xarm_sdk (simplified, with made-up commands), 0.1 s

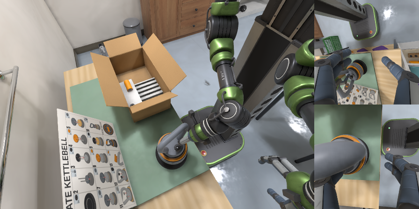R 383 156 156, 9 -26 -96, -99 -8 -7, 79, tips 0 -47 146, 12 49 147, -12 49 146. L 264 391 263, -15 -40 -90, 30 85 -43, 70, tips 0 44 145, 12 -43 147, -12 -43 147. Base. Camera 575 333 776, -18 -52 -83, -92 40 -5
right.set_servo_cartesian([382.9, 156.4, 156.5, -176.1, -15.3, -86.2])
right.set_gripper_position(532)
right.move_thumb(0.0, -46.8, 145.9)
right.move_index(11.5, 49.2, 146.9)
right.move_middle(-11.5, 49.4, 146.3)
left.set_servo_cartesian([264.3, 390.7, 263.3, -154.7, -0.1, 160.3])
left.set_gripper_position(469)
left.move_thumb(0.0, 43.9, 145.5)
left.move_index(11.5, -42.8, 146.7)
left.move_middle(-11.5, -42.8, 146.7)
base.move(0.0, 0.0, 0.0)

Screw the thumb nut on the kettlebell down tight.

right.set_servo_cartesian([380.6, 164.2, 156.7, -176.8, -13.0, -86.1])
right.set_gripper_position(572)
right.move_thumb(0.0, -51.9, 145.8)
right.move_index(11.5, 49.5, 146.9)
right.move_middle(-11.5, 49.7, 146.3)
left.set_servo_cartesian([264.3, 391.0, 263.2, -154.7, -0.1, 160.3])
left.set_gripper_position(472)
left.move_thumb(0.0, 44.0, 145.5)
left.move_index(11.5, -43.1, 146.7)
left.move_middle(-11.5, -43.1, 146.7)
base.move(0.0, -0.1, 0.0)
